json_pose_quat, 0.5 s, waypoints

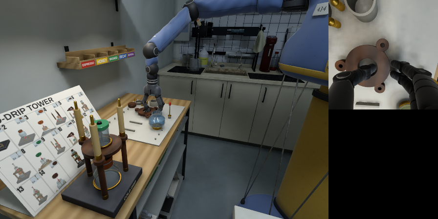R 710 -483 35, 0 -1 -100, -84 55 -1, 37, tips 0 -30 177, 15 29 178, -15 30 178. Base. Camera 873 517 492, -21 -89 -40, -97 23 1
{"arm": {"position": [0.710, -0.483, 0.035], "rotation": [0.001, 0.476, -0.880, 0.004], "gripper": 0.037, "thumb": [0.000, -0.030, 0.177], "index": [0.015, 0.029, 0.178], "middle": [-0.015, 0.030, 0.178]}, "base": [0.000, 0.000, 0.000]}

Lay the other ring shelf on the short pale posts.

{"arm": {"position": [0.710, -0.483, 0.033], "rotation": [0.003, 0.476, -0.880, -0.001], "gripper": 0.025, "thumb": [0.000, -0.025, 0.177], "index": [0.015, 0.024, 0.178], "middle": [-0.015, 0.022, 0.178]}, "base": [0.000, 0.000, -0.001]}
